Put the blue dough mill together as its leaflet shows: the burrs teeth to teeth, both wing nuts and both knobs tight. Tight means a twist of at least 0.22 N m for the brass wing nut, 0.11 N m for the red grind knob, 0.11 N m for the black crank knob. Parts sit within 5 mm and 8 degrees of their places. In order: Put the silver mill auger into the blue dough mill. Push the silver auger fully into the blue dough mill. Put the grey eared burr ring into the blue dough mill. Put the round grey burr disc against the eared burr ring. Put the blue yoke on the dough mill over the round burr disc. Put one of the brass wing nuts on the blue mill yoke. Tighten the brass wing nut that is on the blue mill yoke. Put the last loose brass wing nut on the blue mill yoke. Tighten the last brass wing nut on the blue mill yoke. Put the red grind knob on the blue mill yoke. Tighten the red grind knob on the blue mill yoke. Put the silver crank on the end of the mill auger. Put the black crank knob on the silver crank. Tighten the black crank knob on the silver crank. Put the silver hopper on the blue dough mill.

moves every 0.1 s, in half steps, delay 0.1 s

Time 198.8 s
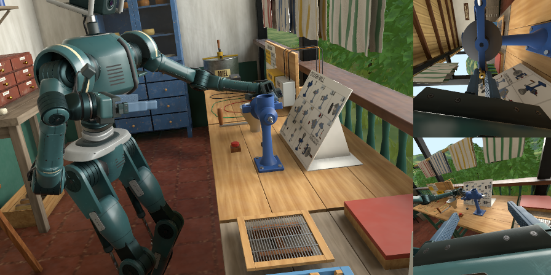C519 R459552482585515551552500414110e380600491 L558591589502502400525597502013e489576672

hold
L501500502499498492500
L501500502500500454500
L500500500501500411500
L500500500502500388500
L500500500502500382500
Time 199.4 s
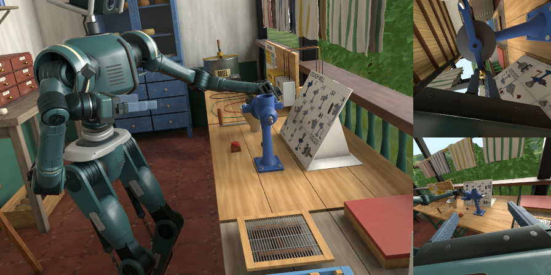C519 R459552482585515551552500414110e380600491 L558591589502501400562578502013e488578671

L501500502502500382500
L501500502502502384500
L501500502502502384500
L501500502502502384500
L501500502502500384500
